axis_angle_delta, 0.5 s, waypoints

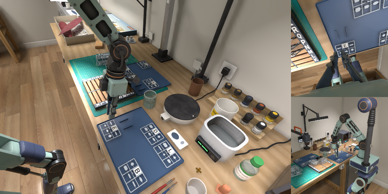R 442 -20 864, -20 -1 -98, -2 -100 2, 14. Base. Camera 335 -426 1338, 42 60 -68, 85 -52 6

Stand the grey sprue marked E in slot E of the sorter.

position: -0.1 -3.1 -0.5; rotation: 0.06 1.00 0.00 14.2
